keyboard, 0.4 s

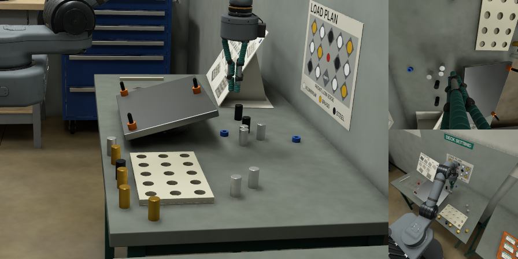R 136 479 1726, 0 100 -1, -59 0 -81, 6. Base. Camera 1483, 2 33 94, 100 -5 0

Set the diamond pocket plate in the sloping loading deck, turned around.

> z2 B 0 46 0.0
